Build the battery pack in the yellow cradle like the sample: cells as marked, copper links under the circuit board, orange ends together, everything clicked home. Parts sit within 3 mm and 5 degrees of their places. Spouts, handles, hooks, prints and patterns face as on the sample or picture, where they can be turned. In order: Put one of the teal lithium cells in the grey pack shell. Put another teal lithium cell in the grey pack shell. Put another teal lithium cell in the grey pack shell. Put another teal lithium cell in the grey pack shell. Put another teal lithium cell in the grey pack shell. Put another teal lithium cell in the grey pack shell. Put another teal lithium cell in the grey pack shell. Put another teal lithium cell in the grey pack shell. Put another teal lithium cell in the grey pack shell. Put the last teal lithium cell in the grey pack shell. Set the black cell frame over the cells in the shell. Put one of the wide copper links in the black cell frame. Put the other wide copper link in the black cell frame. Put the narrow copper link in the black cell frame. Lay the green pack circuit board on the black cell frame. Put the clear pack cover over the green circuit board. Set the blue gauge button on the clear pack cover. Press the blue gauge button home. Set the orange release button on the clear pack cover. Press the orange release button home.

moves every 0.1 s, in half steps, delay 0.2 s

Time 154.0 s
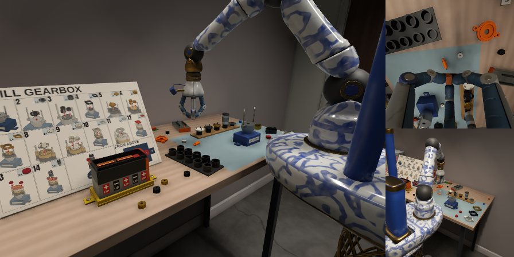C518 R495557448500600501495499600011t500484632i511507632m490506632e556451415

R452488384498494501500t500504498
R447488383498494501500t500503499i499497499m501500499
R446490384500494500500
R442492385500496500500
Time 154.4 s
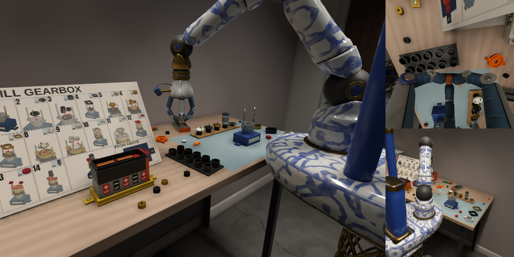C518 R484554422499600500490500600012t500484632i511507632m489506632e553449405

R438496387498496501500
R439500389498496501500
R440506397498496501500
R444514406498496501500
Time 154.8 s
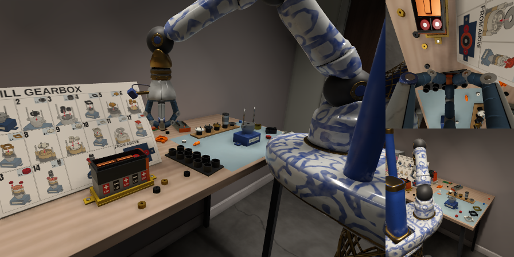C518 R471553397500600500487500599011t500484632i512507632m490506632e546454395

R454524428t500503498i498497498m501499499
R468532450501498502500i497496498m502499499
R483530474i497496497m502499498
R494522491i497496498m501500500
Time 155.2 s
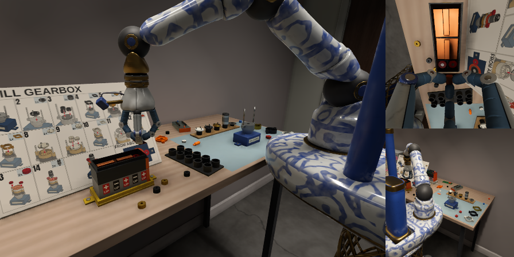C518 R459557379501600500485500599011t500484632i512507632m490506631e537465387

R500512500
hold
hold
hold
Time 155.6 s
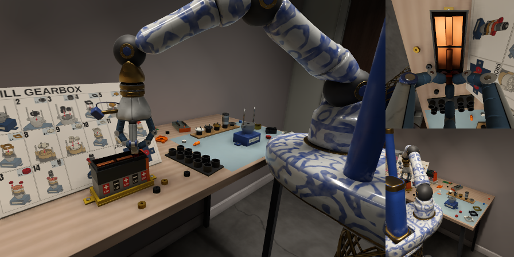C518 R458561377500600501484499599011t500484632i512507633m490506632e534468385

R503500503
R507504506
R507510506
R504514505
R501512502
